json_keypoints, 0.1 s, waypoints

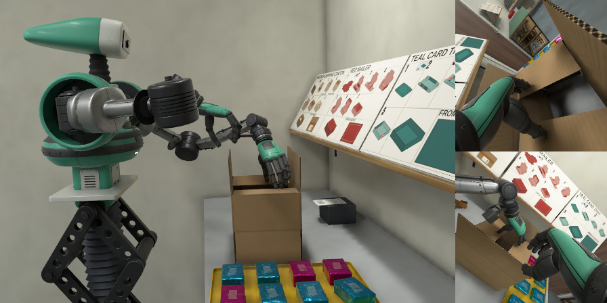R 378 -12 375, 21 3 -98, 97 11 21, 33, tips 15 23 124, 21 71 125, 4 71 126, -12 72 121, -27 73 110. L 523 52 223, 14 0 -99, -17 98 -2, 96, tips 16 11 123, 21 -106 124, 4 -106 126, -12 -107 122, -28 -105 102. Base. Camera 366 -1170 503, 1 99 -14, 100 -2 -6
{"right": {"points": [352.5, -15.6, 492.6, 352.0, -14.5, 369.7, 403.8, -8.9, 381.1], "thumb": [15.3, 22.7, 124.3], "index": [21.1, 71.0, 125.0], "middle": [4.4, 71.1, 125.7], "ring": [-12.3, 71.9, 121.5], "little": [-27.2, 73.3, 109.5]}, "left": {"points": [505.5, 51.1, 341.8, 512.7, 108.7, 221.8, 532.7, -5.5, 224.2], "thumb": [15.7, 10.8, 123.1], "index": [21.1, -106.0, 124.0], "middle": [4.0, -106.1, 125.5], "ring": [-12.5, -106.5, 121.7], "little": [-27.9, -104.6, 101.9]}, "base": [0.0, 0.0, 0.000]}

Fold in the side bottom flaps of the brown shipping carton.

{"right": {"points": [353.3, -20.5, 466.9, 357.7, -20.8, 344.0, 410.0, -22.3, 357.8], "thumb": [15.2, 22.7, 124.3], "middle": [4.4, 72.0, 125.8], "little": [-27.2, 73.4, 109.5]}, "left": {"points": [505.8, 50.9, 338.7, 512.6, 108.6, 218.7, 532.7, -5.6, 221.0], "thumb": [15.9, 9.5, 123.5], "index": [21.0, -106.0, 124.0], "middle": [4.6, -106.4, 125.1], "ring": [-12.5, -107.3, 122.0], "little": [-27.6, -105.0, 102.0]}, "base": [-0.4, -0.1, 0.000]}
